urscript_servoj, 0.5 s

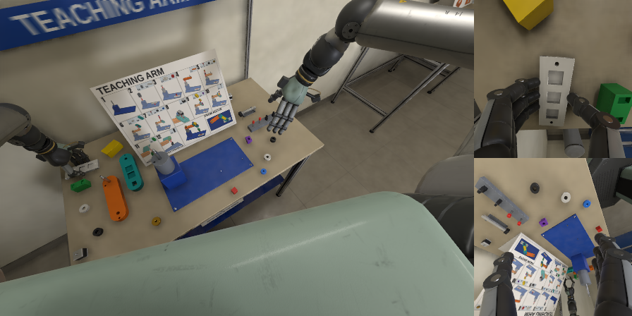R joints 112 61 -112 109 -63 21 -26, 525 -243 1048, 9 40 -91, -98 22 0, 126, tips 0 -75 145, 23 74 147, 0 74 147, -23 74 147. L joints 84 42 -125 35 -61 28 104, 595 577 837, 1 1 -100, -98 -21 -1, 43, tips 0 32 144, 23 -28 146, 0 -28 146, -23 -28 147. Torso joints 777. Base. Camera 121 -15 1487, 49 -11 -86, -22 -98 0
servoj([1.9615, 1.0667, -1.9518, 1.9004, -1.0947, 0.3662, -0.4458]) # right
rq_move(0) # right
set_thumb([0.000, -0.075, 0.145]) # right
set_index([0.023, 0.074, 0.147]) # right
set_middle([0.000, 0.074, 0.147]) # right
set_ring([-0.023, 0.074, 0.147]) # right
servoj([1.4654, 0.7385, -2.1869, 0.6053, -1.0561, 0.4856, 1.8081]) # left
rq_move(169) # left
set_thumb([0.000, 0.032, 0.144]) # left
set_index([0.023, -0.028, 0.146]) # left
set_middle([0.000, -0.028, 0.146]) # left
set_ring([-0.023, -0.028, 0.147]) # left
set_torso([0.777])
set_base([0.000, 0.000, 0.0000])

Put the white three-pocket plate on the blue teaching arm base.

servoj([1.9620, 1.0678, -1.9517, 1.9018, -1.0950, 0.3659, -0.4455]) # right
servoj([1.5170, 0.7721, -2.1710, 0.6662, -1.1010, 0.4492, 1.8005]) # left
rq_move(199) # left
set_thumb([0.000, 0.011, 0.138]) # left
set_index([0.023, -0.017, 0.143]) # left
set_middle([0.000, -0.016, 0.143]) # left
set_ring([-0.023, -0.015, 0.144]) # left
set_base([0.000, 0.000, -0.0004])
